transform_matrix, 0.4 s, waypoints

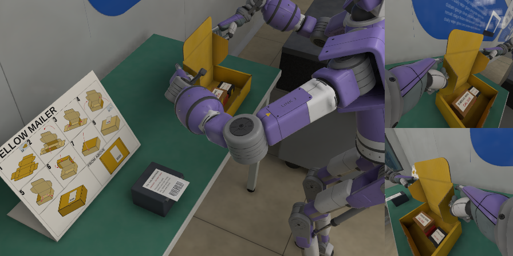R 532 -130 959, -24 67 -70, 90 43 9, 0, tips 26 84 87, 27 144 97, 5 40 64, -10 38 59. L 528 120 960, -24 -67 -70, -91 42 -8, 0, tips 26 -84 87, 27 -144 97, 5 -40 64, -10 -38 59. Base. Camera 25 1116 1821, 33 -64 -69, -89 -46 -1
right matrix: -0.360 0.900 -0.244 0.532 0.611 0.425 0.668 -0.130 0.705 0.091 -0.703 0.959; gripper: 0.000; thumb: 0.026 0.084 0.087; index: 0.027 0.144 0.097; middle: 0.005 0.040 0.064; ring: -0.010 0.038 0.059
left matrix: -0.348 -0.905 -0.243 0.528 -0.615 0.416 -0.670 0.120 0.708 -0.083 -0.702 0.960; gripper: 0.000; thumb: 0.026 -0.084 0.087; index: 0.027 -0.144 0.097; middle: 0.005 -0.040 0.064; ring: -0.010 -0.038 0.059
base: 0.000 0.000 0.000

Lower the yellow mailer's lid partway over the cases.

right matrix: -0.361 0.901 -0.242 0.497 0.611 0.424 0.669 -0.122 0.705 0.094 -0.703 0.956; thumb: 0.027 0.079 0.088; index: 0.027 0.143 0.097; middle: 0.005 0.040 0.063
left matrix: -0.350 -0.905 -0.242 0.494 -0.615 0.416 -0.669 0.112 0.706 -0.085 -0.703 0.956; thumb: 0.028 -0.079 0.088; index: 0.028 -0.146 0.093; ring: -0.010 -0.037 0.059
